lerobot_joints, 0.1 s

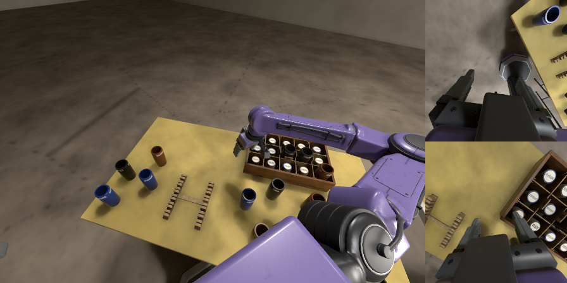R joints 122 91 51 127 -77 -89 64, 428 -362 164, 23 0 -97, 0 -100 0, 72. L joints 170 89 29 123 -30 -133 84, 379 376 302, 0 0 -100, 0 -100 0, 94. Torso joints 769. Base. Head -29 49. Camera 118 -38 703, 58 -32 -75, -48 -87 0
{"right_j1.pos": 122.3, "right_j2.pos": 91.1, "right_j3.pos": 51.0, "right_j4.pos": 127.3, "right_j5.pos": -76.9, "right_j6.pos": -88.6, "right_j7.pos": 64.0, "right_grip.pos": 76, "left_j1.pos": 169.8, "left_j2.pos": 89.3, "left_j3.pos": 28.9, "left_j4.pos": 123.0, "left_j5.pos": -29.6, "left_j6.pos": -133.4, "left_j7.pos": 84.0, "left_grip.pos": 100, "t1.pos": 769.4, "forward.pos": 0.0, "left.pos": 0.0, "turn_left.pos": 0.0, "pan.pos": -29.0, "tilt.pos": 48.7}

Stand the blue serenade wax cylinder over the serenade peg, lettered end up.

{"right_j1.pos": 120.3, "right_j2.pos": 73.1, "right_j3.pos": 50.5, "right_j4.pos": 125.5, "right_j5.pos": -75.7, "right_j6.pos": -81.3, "right_j7.pos": 74.9, "right_grip.pos": 76, "left_j1.pos": 169.8, "left_j2.pos": 89.3, "left_j3.pos": 28.8, "left_j4.pos": 123.0, "left_j5.pos": -29.6, "left_j6.pos": -133.3, "left_j7.pos": 83.9, "left_grip.pos": 100, "t1.pos": 769.4, "forward.pos": 0.2, "left.pos": 0.1, "turn_left.pos": 0.0, "pan.pos": -28.9, "tilt.pos": 48.7}
